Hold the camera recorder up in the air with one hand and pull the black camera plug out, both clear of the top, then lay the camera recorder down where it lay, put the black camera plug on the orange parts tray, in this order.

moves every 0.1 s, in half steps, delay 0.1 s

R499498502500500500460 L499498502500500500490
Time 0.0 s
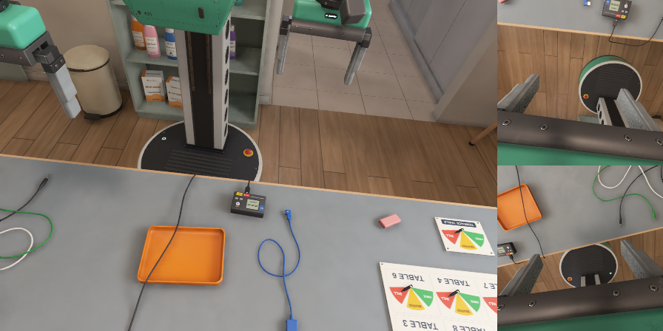C550 R430575332500600499401500515110e359535392 L533580368499600499401499516110e610540420

R508504508496498499460 L493508498502500499500
R525514516489496499460 L485522490504500499500
R544528526482492501460 L475540476508500498500
R563540535475488500476 L466558466510500497500
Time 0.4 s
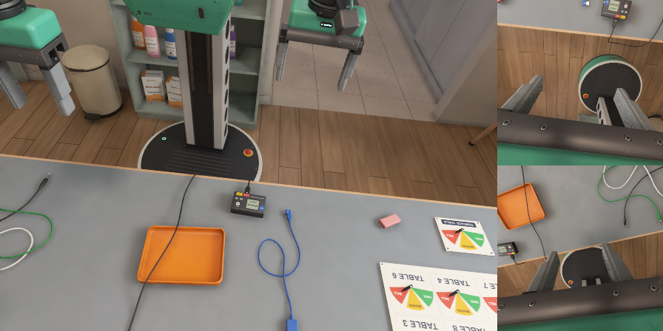C550 R434578334500600494401501513050e359536392 L532583366500600502401499516100e609539418

R577546540471486499500 L460570459512500497500
R582546544468484498500 L458574457512500499500e450492430
R580544545468484498500 L458572457512500499500
R580544545469486500500 L458572459512500497500
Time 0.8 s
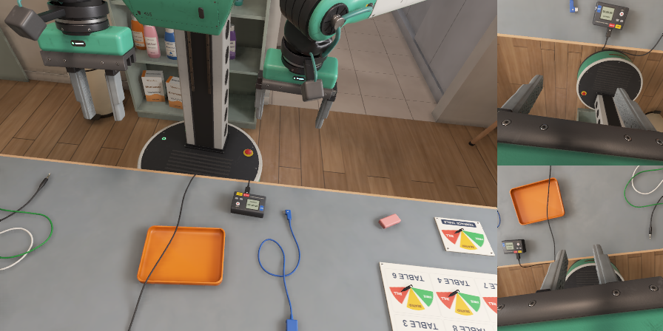C550 R451588343502596472400503502036e361537391 L523599357502599512401500516100e600538405

R580544543469486500500 L458572457512500497500
R580544543470484498500 L460574457512500499500
R580542543470484498500 L460574459512500499500e436522436
R580542543469486500500 L463574462512500497500e435524441
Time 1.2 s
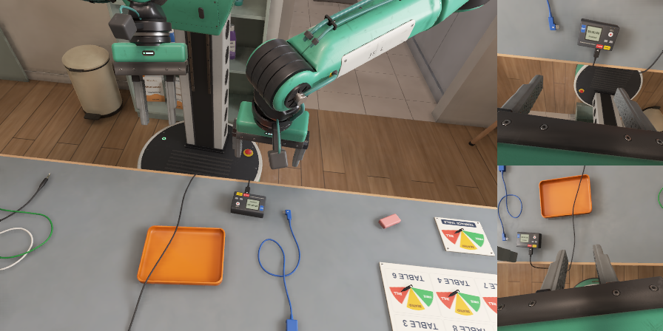C550 R469598352507587452401502490036e371539387 L515616347503598522401500516100e588540390

R570536539473488499500 L469564469510500497500
R554526531479490499500 L478550479506500498500
R530514519487494499500 L487528489502500499500
R511504510 L493510498
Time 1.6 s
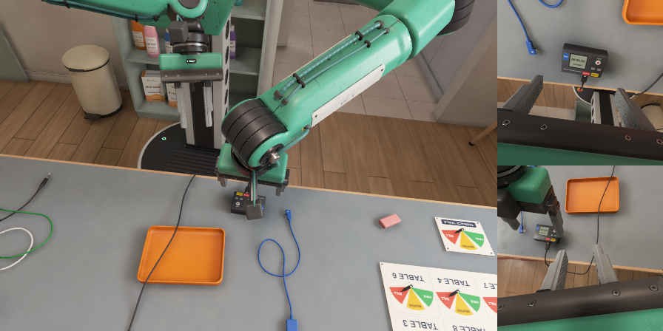C550 R483605359512577437402500482036e385542384 L509629341505596529401501516100e576546380

L496500501500500500500
hold
hold
hold
hold
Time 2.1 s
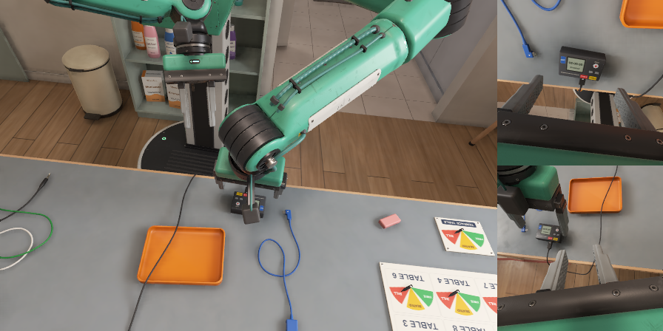C550 R483606359512577437402500481036e387542383 L508630340505596529401500516100e575547379

R497496503 L499494504
hold
R497498503
hold
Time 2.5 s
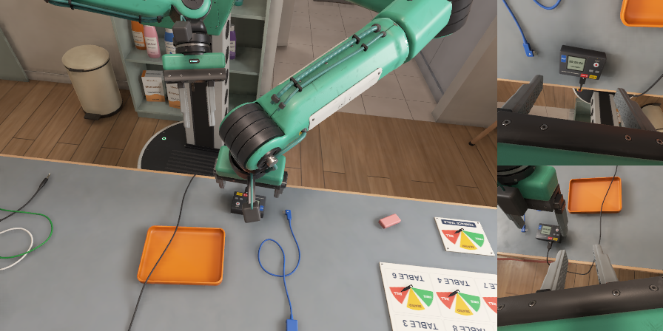C550 R483605359512577437402500481036e387542383 L509629341505596529401500516100e575547379

hold
L499516498
L501534496500498500490
L499546498
L498548501e487522489
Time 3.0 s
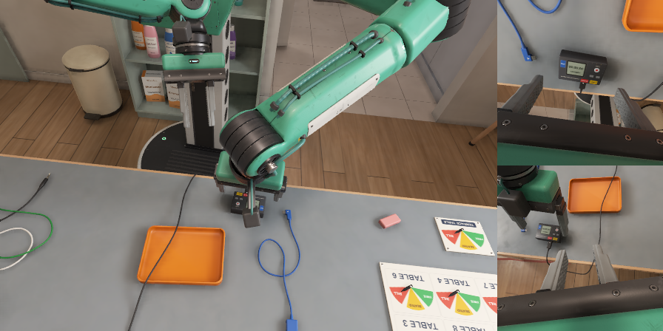C550 R483606359512577437402500481036e386542384 L509633340505596529401500515095e575549378

L498540501498498501500e490514492
L498528501
L499514502
hold
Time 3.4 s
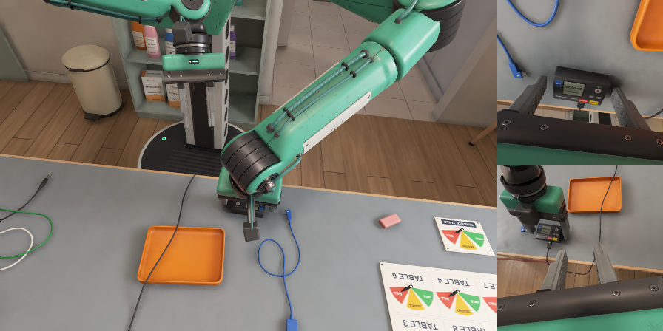C550 R483606359512577437402500481036e386542383 L509642339504596529401500514090e573552377

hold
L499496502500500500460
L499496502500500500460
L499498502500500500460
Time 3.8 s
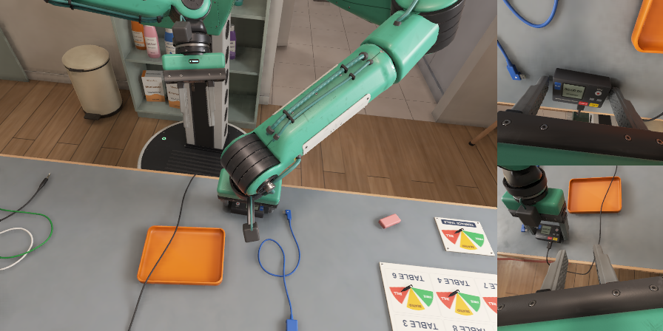C550 R483606359512577437402500481036e386542383 L509643339504596529401500514074e573553377

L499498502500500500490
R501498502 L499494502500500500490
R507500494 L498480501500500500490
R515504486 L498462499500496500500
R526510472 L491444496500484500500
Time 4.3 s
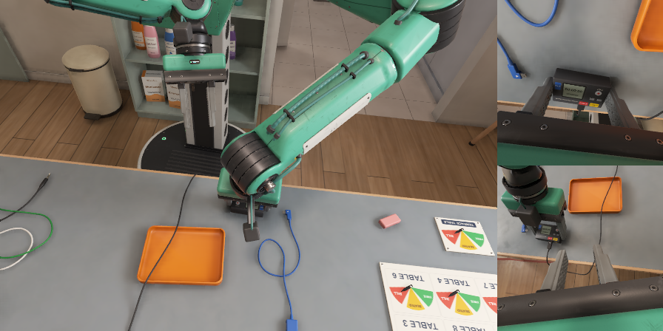C550 R484606359512577437402500481036e387542383 L509641339504596529401500514070e574552377

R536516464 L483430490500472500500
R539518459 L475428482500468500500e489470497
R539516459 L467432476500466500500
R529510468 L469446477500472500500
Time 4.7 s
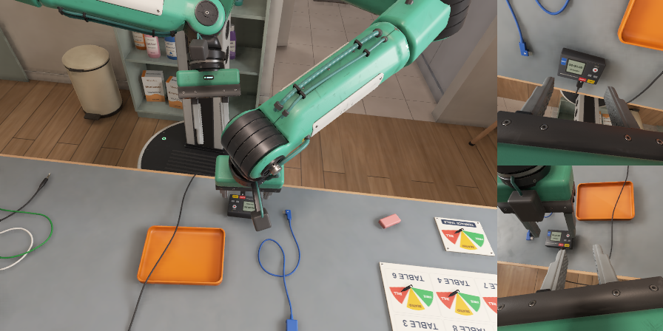C550 R491609351512577437402500482036e394546382 L506628337499596529400500496070e574547378

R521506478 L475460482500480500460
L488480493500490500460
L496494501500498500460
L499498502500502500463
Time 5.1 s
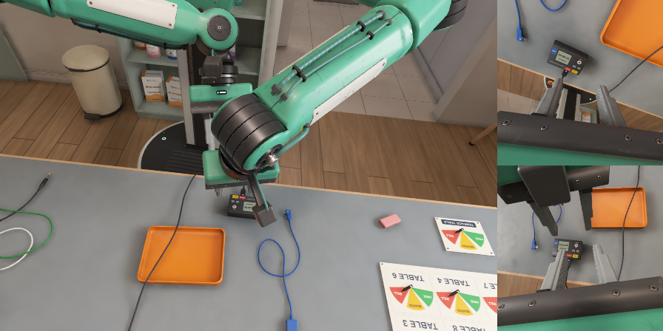C550 R496611345512577437402500481036e399548382 L501619333494596529402500481037e571543377

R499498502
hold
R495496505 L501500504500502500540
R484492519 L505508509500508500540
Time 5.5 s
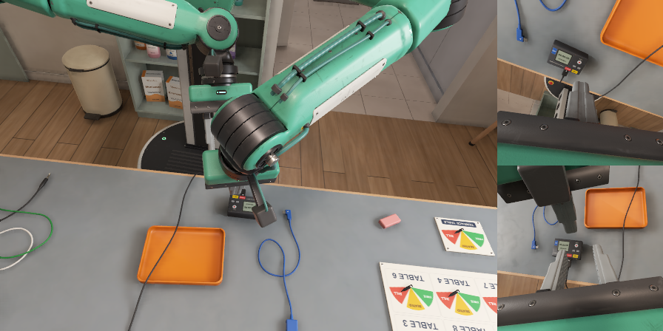C550 R496611345512577437402500481036e399548382 L501619333494596529402500482000e571543377

R471486532 L510520514500516500540
R455480547 L518532520500526500540
R447476558 L523538523499530498540
R451478550 L520534522499528498538
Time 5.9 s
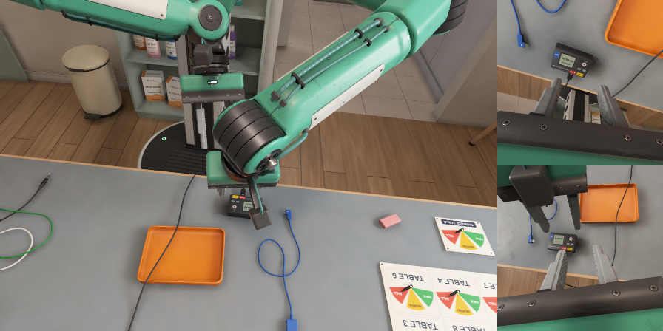C550 R491609352512576437402500481036e393545383 L503624335498596529400499493062e572546377

R466486536 L514524515500520500500
R482494519 L508512508500510500500
hold
R499498502
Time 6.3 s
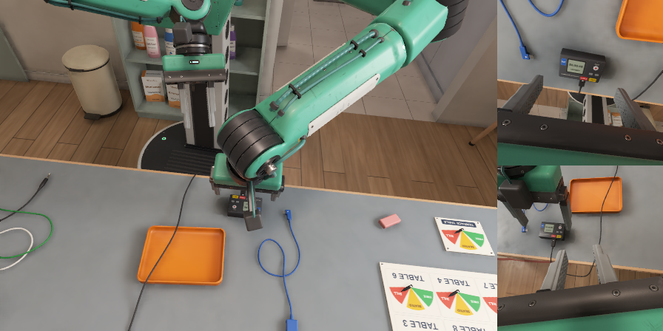C550 R483606359512576437402500481036e387542383 L507630338503596529400500509100e574548378

hold
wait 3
L497496503
hold
hold
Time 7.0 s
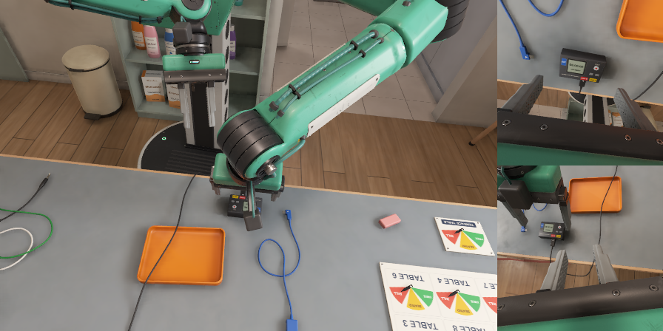C550 R483606359512577437402500481036e387542384 L507630338503596529400500509100e574548378

L498502501
L500516500
L501532502498500501490e492512494
L501544502e492514494
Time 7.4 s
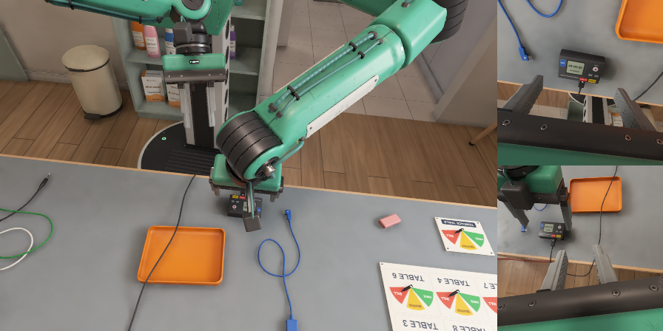C550 R483606359512577437402500481036e387542384 L507631338503596529400500509100e574549377

L501544502
L501538502
L499528502
L499512502
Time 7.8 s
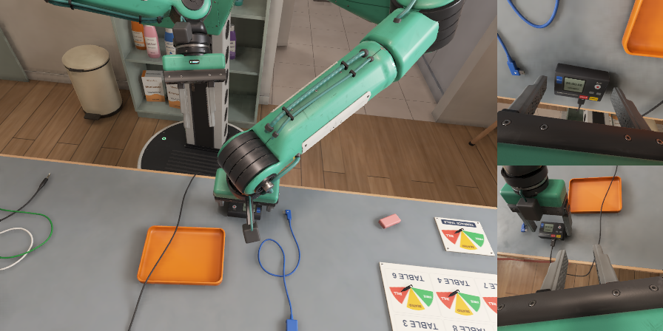C550 R483606359512577437402500481036e387542384 L507641338503596529400500509090e572552376

hold
hold
L499498502500500500460
L499498502500500500460
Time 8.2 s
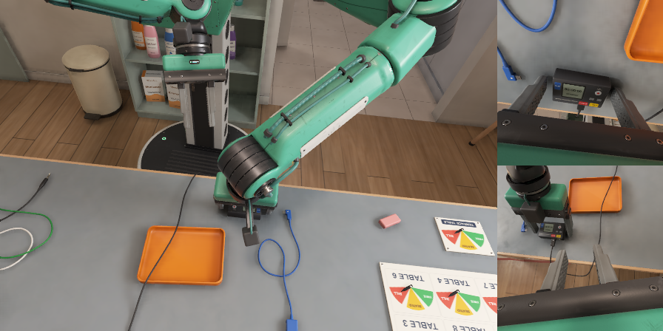C550 R483606359512577437402500481036e387542384 L507642338502596529400500509089e572553376

L499498502500500500460
L499498502500500500490
R501500498 L499490502500500500490
R510502489 L499476502500500500490
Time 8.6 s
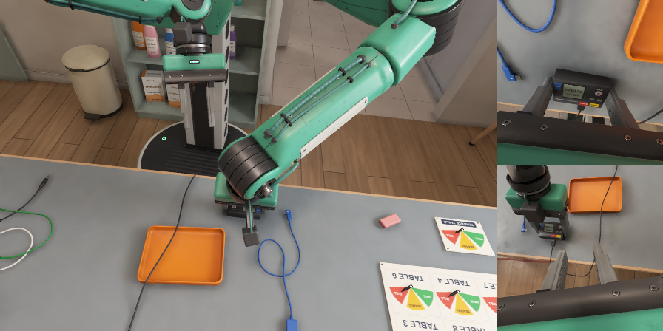C550 R483606359512577437402500481036e387542384 L507642338502596529400500509070e572553376

R521508478 L496456499500492500500
R533512468 L491438496500482500500
R537516461 L485426490500474500500e496468501
R541516458 L476424481499470498500
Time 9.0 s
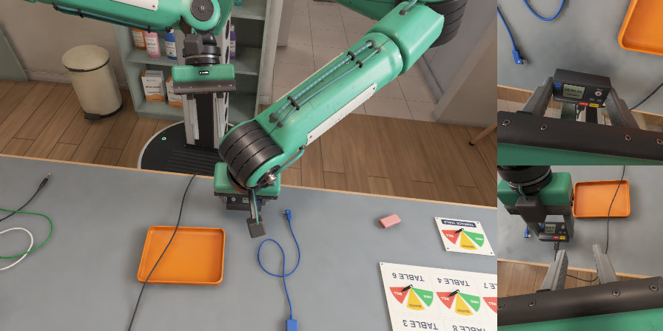C550 R489608353512577437402500481036e391544383 L506632337500596529400500500070e574550377

R534512464 L472434481499474498500
R524508473 L475450484500480500500
R513504486 L485470491500488500500
R505500497 L493486498
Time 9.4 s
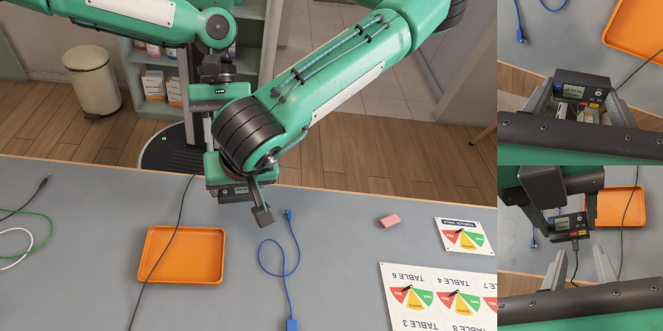C550 R496611346512577437402500481036e398547382 L501620333495596528402500482070e572544377

hold
R499498502
hold
hold
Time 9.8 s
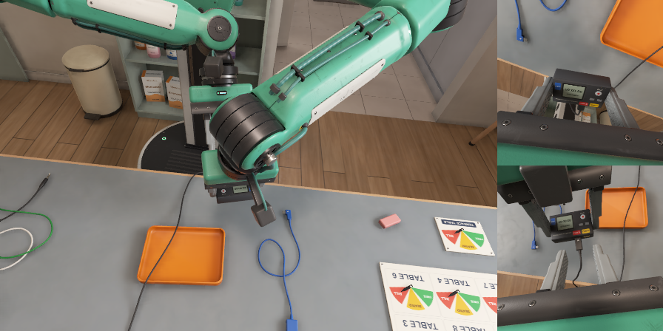C550 R496611345512577437402500481036e399547382 L501619333495596528402500481070e571544377

R501508496500498500490
R506518490
R507522486498500499500
R504520484
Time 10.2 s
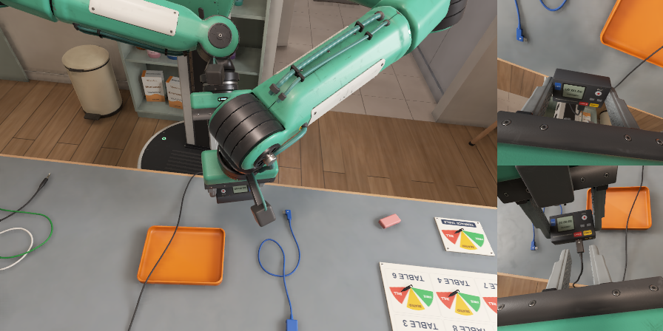C550 R497614343513577437402500481026e400549382 L501620333495596528402500481070e571544377

R501516487
R500512492
R499506496
hold
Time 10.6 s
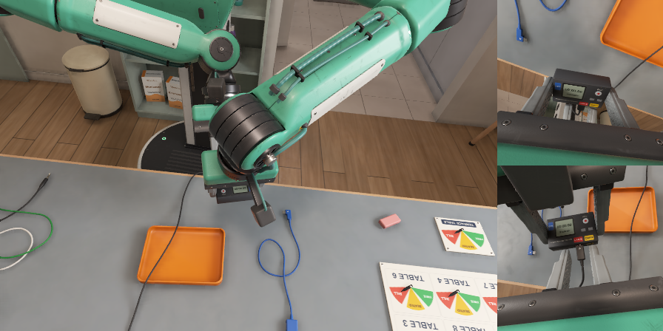C550 R498618340513576436402500481026e401552382 L501620333495596528402500481070e571544377

hold
R499498502500500500474
hold
hold
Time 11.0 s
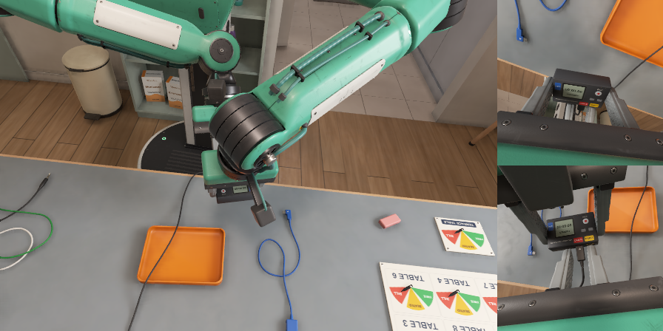C550 R498618340513576436402500481011e401552382 L501620333495596528402500481070e571544377

hold
R499496504
R497496511
R495498520
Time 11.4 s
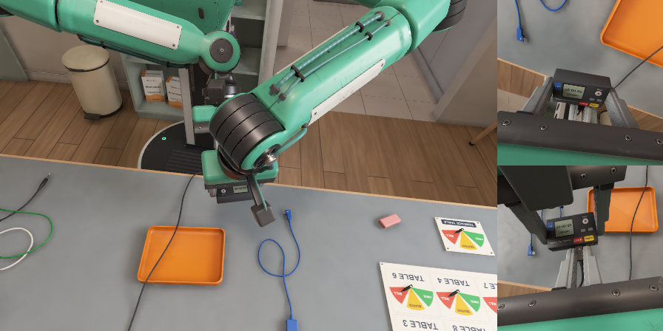C550 R498618340512576436402500481010e401552382 L501620333495596529402500481070e571544377

R493498529
R493498535
R491496537
R492498539
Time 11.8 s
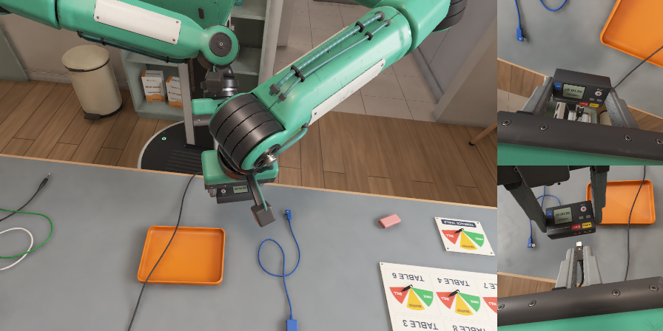C550 R497618346513576436402500481010e400551382 L501620333495596528402500481070e571544377

R495498526
R497500511
hold
hold
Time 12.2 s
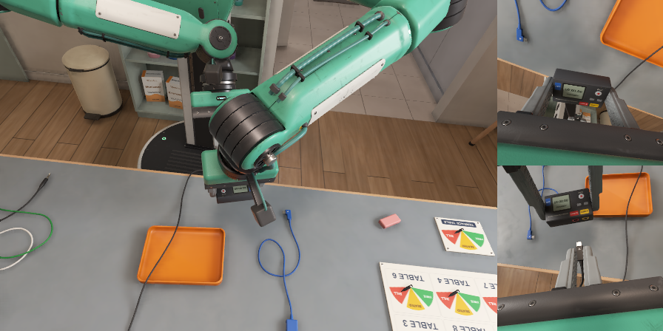C550 R496618350513576436402500481010e400551382 L501620333495596528402500481070e571544377

hold
hold
hold
L506510509500506500500
L517526518500514500500
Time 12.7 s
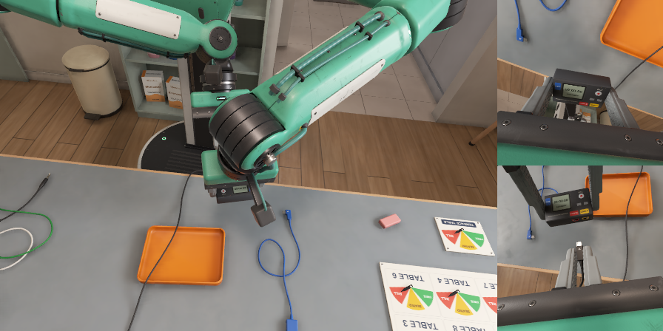C550 R496618350513576436402500481010e400551382 L501620333495596528402500482070e571544377

L528544526500524500500
L532558529500532500500e511524503
L526566526500534500500e504526499
L517564518500532500500e494526493
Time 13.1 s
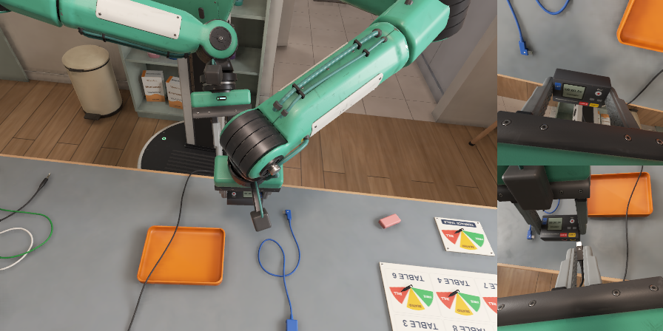C550 R496618350513576436402500481010e400551382 L507631338500596529400500501070e574548378

L509554510500520500500
L503538505500508500500
L501522502
L498510501498502501520
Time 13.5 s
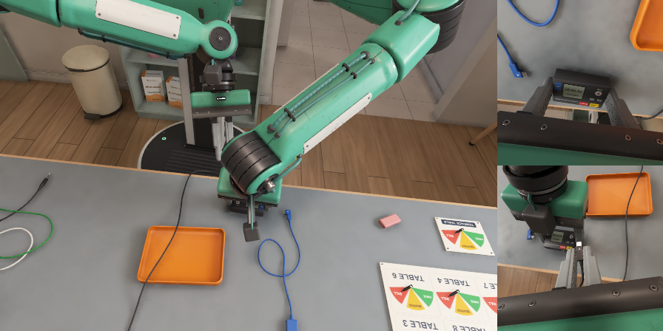C550 R496618350513576436402500481010e399551382 L509642339504596529401500514070e574553377

hold
hold
hold
hold
hold
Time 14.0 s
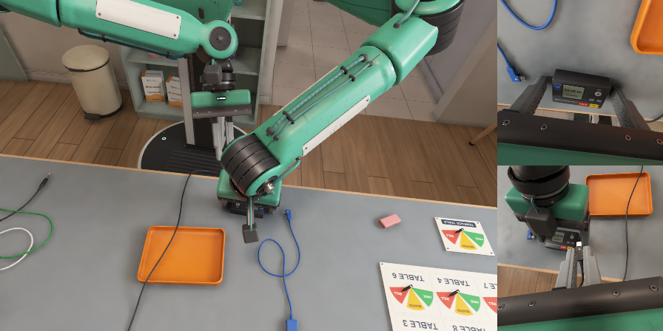C550 R496618350513576436402500481010e400551382 L509643339504596528401500515090e573553377

L499478502
R498498499 L501458504
R490500486502500501500 L513436503
R479504468504500501500 L529424501e521466517
